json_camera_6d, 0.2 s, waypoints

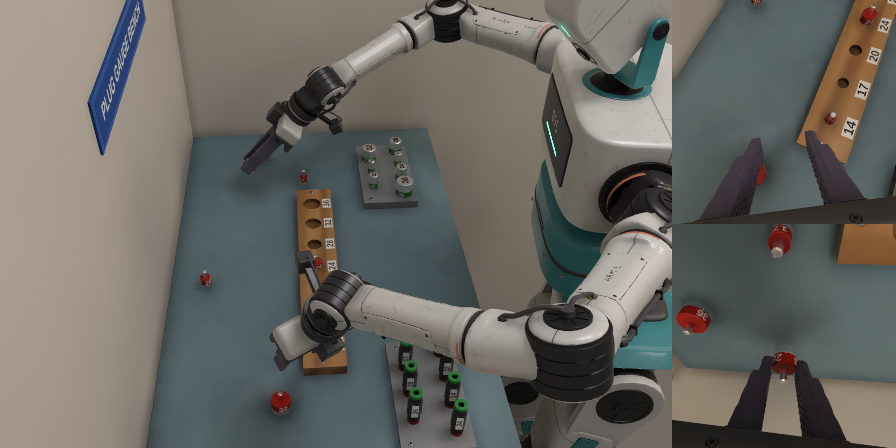R -188 -134 1588, -64 55 54, -8 65 -76, 27. L -62 206 1164, -26 42 87, 82 -38 42, 50. Base. Camera 991, 0 -76 -65
{"right": {"position": [-0.188, -0.134, 1.588], "rotation": [0.763, 0.530, 0.370, -0.082, 0.647, -0.758], "gripper": 0.027}, "left": {"position": [-0.062, 0.206, 1.164], "rotation": [-0.508, -0.825, 0.247, 0.822, -0.380, 0.424], "gripper": 0.050}, "base": [0.000, 0.000, 0.000]}

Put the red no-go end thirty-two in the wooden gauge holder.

{"right": {"position": [-0.159, -0.108, 1.552], "rotation": [0.765, 0.529, 0.368, -0.080, 0.645, -0.760], "gripper": 0.016}, "left": {"position": [-0.078, 0.230, 1.146], "rotation": [-0.577, -0.761, 0.296, 0.780, -0.407, 0.475], "gripper": 0.050}, "base": [0.000, 0.000, 0.000]}
